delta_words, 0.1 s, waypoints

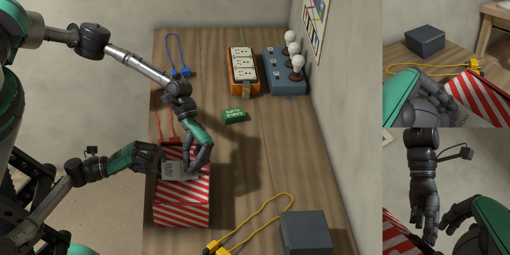R -91 1030 1034, 90 43 -3, 43 -89 17, 31, tips 13 21 123, 24 67 125, 7 67 125, -10 40 66, -21 39 59. L -5 1046 1031, -29 79 -55, -88 1 47, 0, tips 16 -41 124, 24 -50 125, 6 -46 122, -10 -42 58, -21 -41 53. Base. Camera 1155, 0 66 75, 100 0 0

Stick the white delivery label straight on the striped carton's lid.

R left 11 down 1 away 1 tipaway 0 close 4t501504501i500500500m501500500r500500501l500501501 L down 6 away 1 tipaway 0t500495498i499502499m500497503r500501502l501500502 B500500500
